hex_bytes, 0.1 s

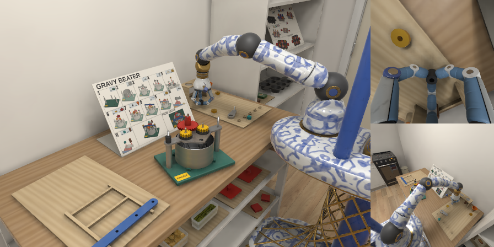R 84 618 1361, -1 100 0, -93 -1 38, 14, tips 0 -17 132, 13 8 132, -12 6 132. Base. Camera 1526, 0 47 88, 100 0 0

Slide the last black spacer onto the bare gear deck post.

89E7BC7897FB8017AAFFF800800800800800800800800800800800800
